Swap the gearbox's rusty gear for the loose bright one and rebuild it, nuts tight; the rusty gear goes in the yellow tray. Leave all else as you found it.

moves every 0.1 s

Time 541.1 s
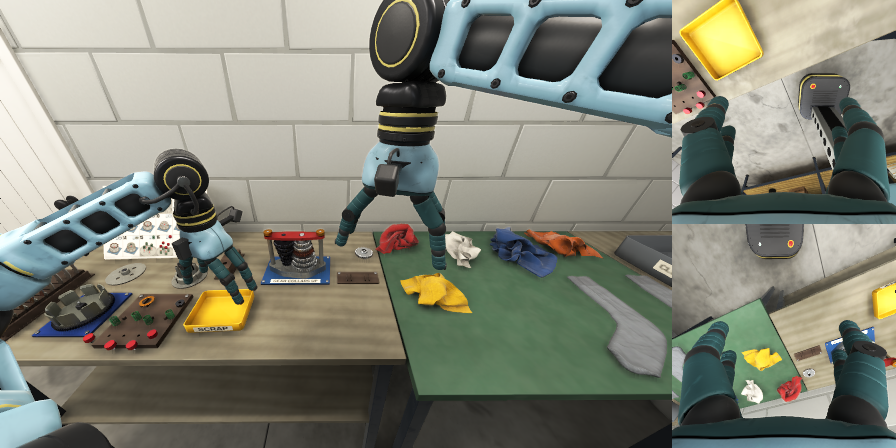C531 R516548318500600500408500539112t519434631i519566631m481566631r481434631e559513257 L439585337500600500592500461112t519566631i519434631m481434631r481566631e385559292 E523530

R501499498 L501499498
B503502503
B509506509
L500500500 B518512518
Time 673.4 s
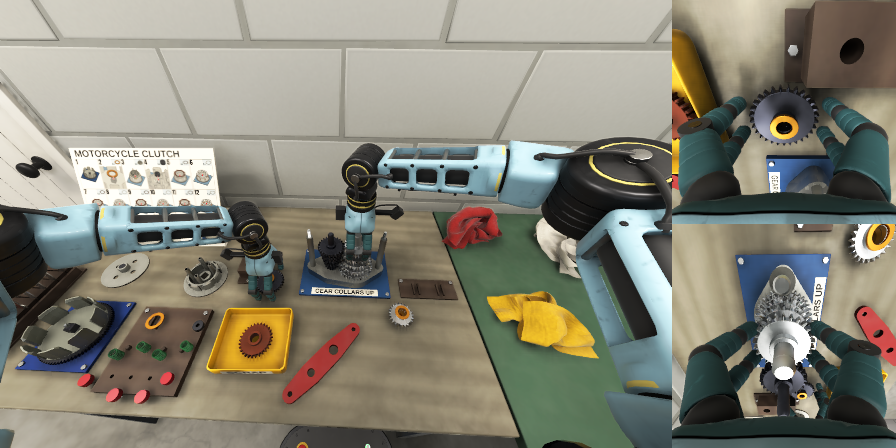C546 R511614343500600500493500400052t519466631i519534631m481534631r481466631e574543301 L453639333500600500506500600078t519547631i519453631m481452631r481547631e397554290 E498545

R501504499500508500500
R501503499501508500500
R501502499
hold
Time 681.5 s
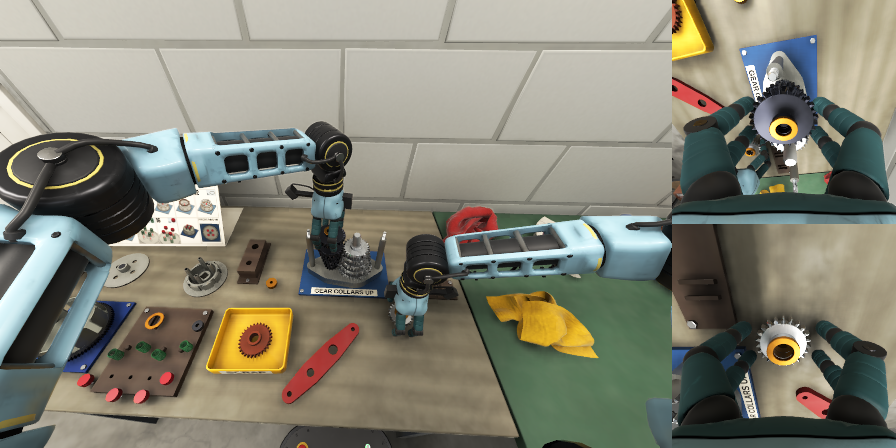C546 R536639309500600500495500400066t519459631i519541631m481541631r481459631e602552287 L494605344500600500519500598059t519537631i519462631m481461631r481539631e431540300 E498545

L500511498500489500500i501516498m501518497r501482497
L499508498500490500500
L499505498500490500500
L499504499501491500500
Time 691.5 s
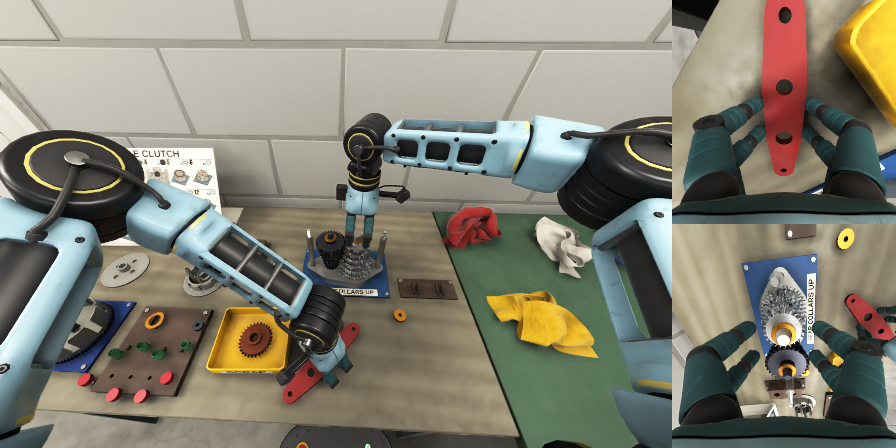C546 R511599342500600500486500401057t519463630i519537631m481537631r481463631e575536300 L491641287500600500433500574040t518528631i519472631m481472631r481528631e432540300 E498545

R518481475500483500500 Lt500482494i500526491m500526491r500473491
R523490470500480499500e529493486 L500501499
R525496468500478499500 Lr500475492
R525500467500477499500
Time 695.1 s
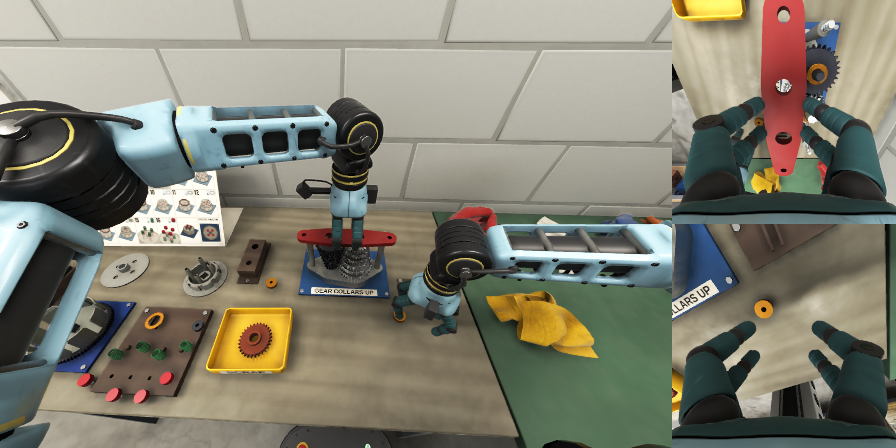C546 R541623302500600500589500454057t519463630i519537631m481537631r481463631e611550276 L503592332499600500505500600037t519526630i519473631m481473631r481527631e434533298 E498545

R498501501500493499500t500505500i500495500m500495500r500505500 L499499507500500499500
R498501502500486499500 L500500516
R497502504500480499500i500495500m500495500r500505500 L500502526500501498500
R496502504500478500500t500505500i500495500m500495500r500505500 L500505530
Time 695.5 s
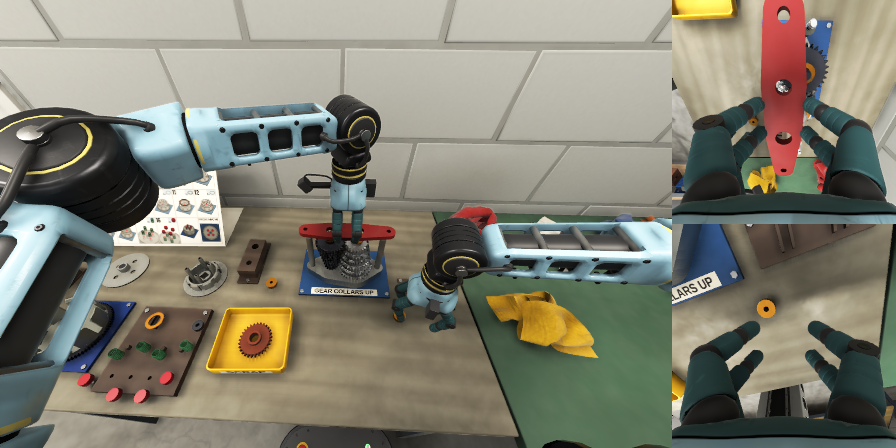C546 R541623303500600500595500469048t519468631i519532631m481533631r481468631e610550277 L503592338501600500506500600037t519526630i519473631m481473631r481527631e436534299 E498545

R496502504500477500500i500495500m500495500r500505500 L499509525
R496501504500477500500t500502500e495497506 L499511515
R496501504500477500500t500508499i500487498m500487498r500513498 L499511506
R495501504500477500500t500503500i500495499m500495499r500506499 L499507501
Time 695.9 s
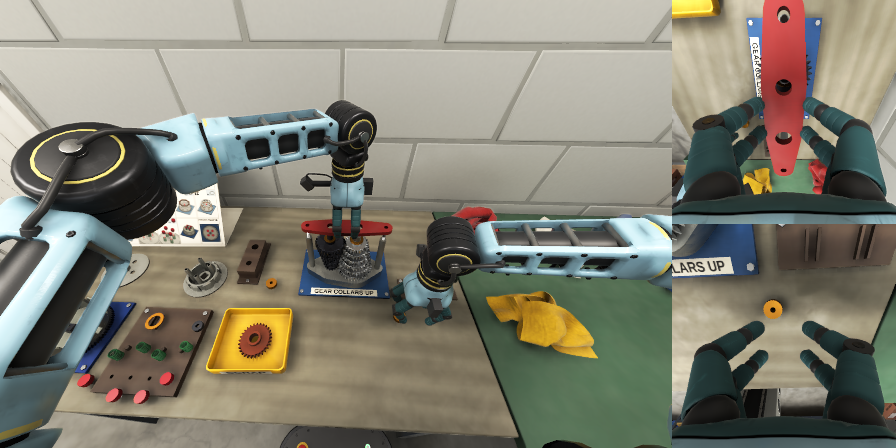C546 R540624305500600500600500495034t519474630i519524630m481524630r481476630e609549279 L503596343501600500506500600037t519526630i519473631m481473631r481527631e439538300 E498545

R495501504500477500500t500500501i500501500m500501500r500499500 L499505499
R496501504500477500500m500505501 L499503499
R496502504500477500500r500495501 L499503499
R496502504500477500500 L499503499
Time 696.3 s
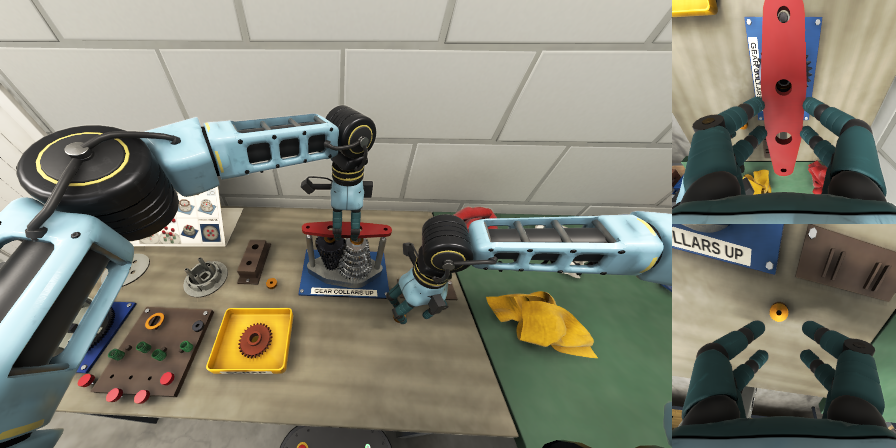C546 R539625307500600500598500522038t519473631i519527631m481527631r481473631e607550281 L504598343501600500506500600037t519526630i519473631m481473631r481527631e439539300 E498545

R496503505500477500500
R496503504501477500500
R496504504501477500500
R496506504500477500500e496499505 L499499498
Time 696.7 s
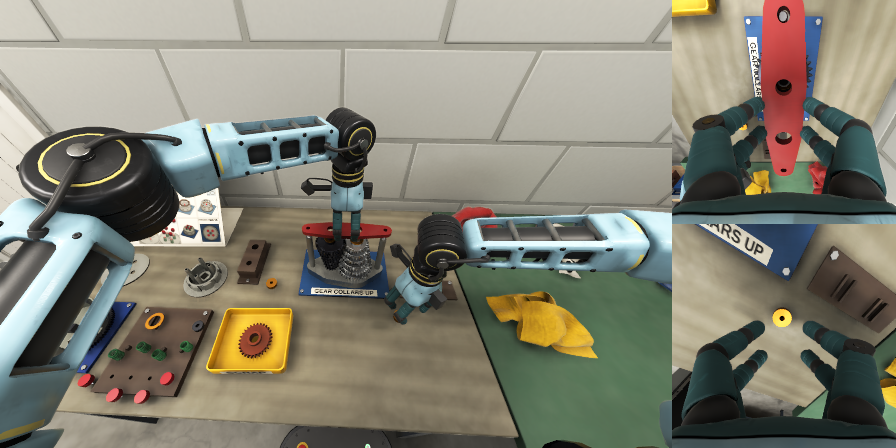C546 R538626309500600500588500547039t519473631i519527631m481528631r481472631e606550282 L504598343501600500506500600037t519526630i519473631m481473631r481527631e439539300 E498545

R497509504500480500500e494500506
R497511503500483500500
R498509501
hold
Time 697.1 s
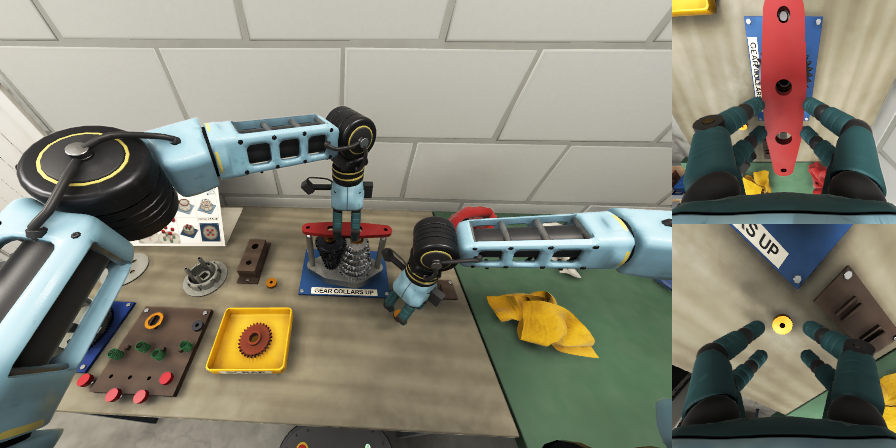C546 R537629310501600500578500562039t519473631i519527631m481528631r481472631e605550284 L504598343501600500506500600037t519526630i519473631m481473631r481527631e439539300 E498545

R499502499
hold
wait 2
R498507499500499500500t500506500i500496500m500495500r500505500 L498501499
R498514499 L499503499
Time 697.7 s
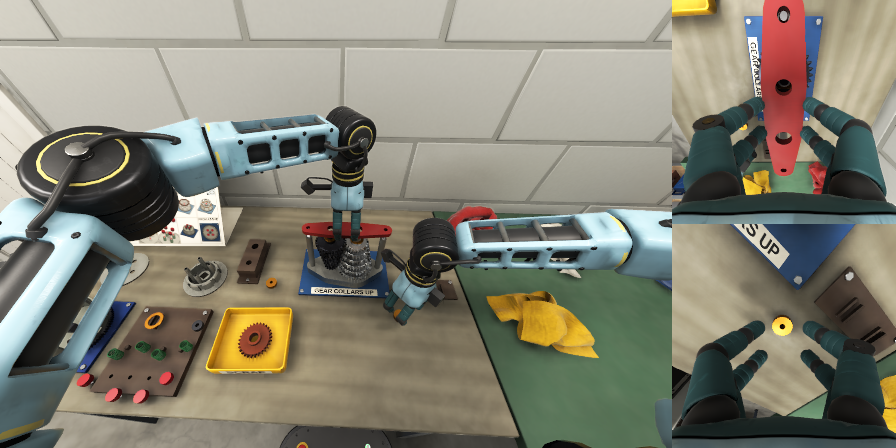C546 R537630310500600500578500562037t519474631i519527631m481527631r481473631e604550284 L504598343501600500506500600037t519526630i519473631m481473631r481527631e439539300 E498545

R498521498t500506500i500496500m500495500r500505500 L499505499
R498523499i500496500m500495500r500505500 L499504499t499485496i501525491m501526491r501475491
R498522498i500499500m500499500r500502500 L499504499i501525491m501526491r501475491
R499519499t500506498i500493498m500492498r500508498 L499504498i501525491m501526491r501475491
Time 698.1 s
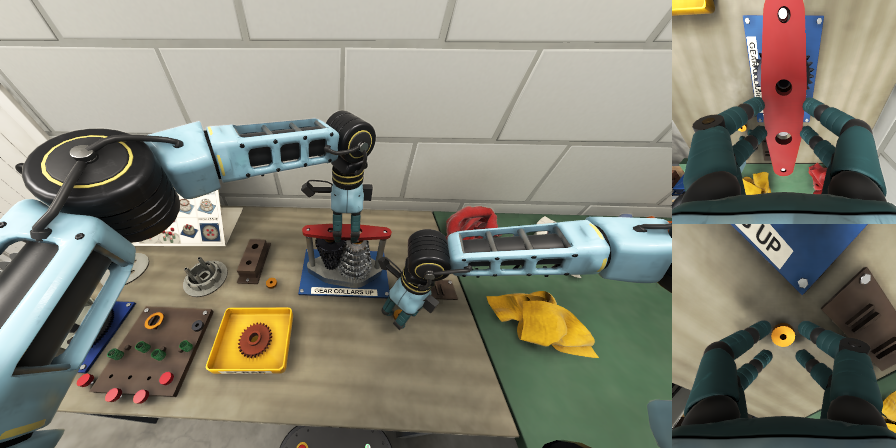C546 R537638310500600499578500563027t519479631i519522631m481521631r481479631e603553286 L504600343501600500506500600037t518526630i519473631m481473631r481527631e439540300 E498545

R499512499t500501500i500498500m500499500r500501500 Li501525491m501526491r501476491
Li501525491m501526491r501476491
Li501525491m501526491r501476491
Ri500500501 Li501525491m501526491r501476491
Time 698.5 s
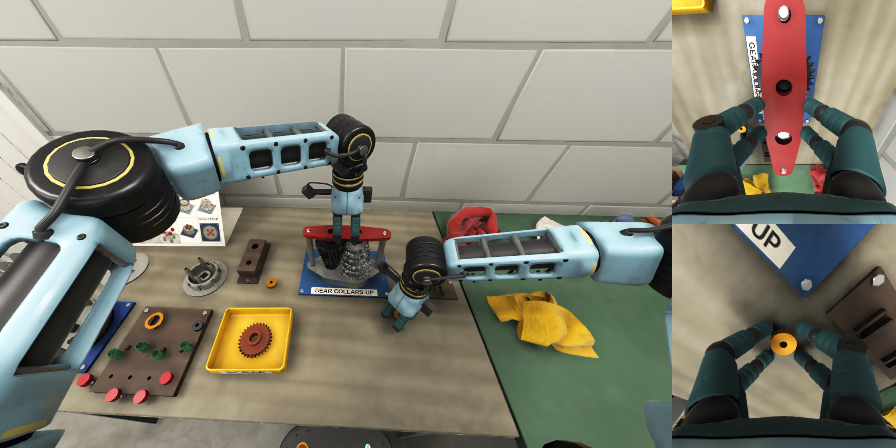C546 R537641310500600500578500563023t519481631i519520631m481520631r481480631e602555287 L504601343501600500506500600037t518526630i519473631m481473631r481526631e439540300 E498545

Li501525491m501526491r501476491
Li501525491m501526491r501476491
L499500499i501525491m501526491r501476491
L499503499i501525491m501526491r501476491
L499505499i501525491m501526491r501476491
L499507499i501525491m501526491r501476491e501501500
L499505498i501525491m501526491r501476491
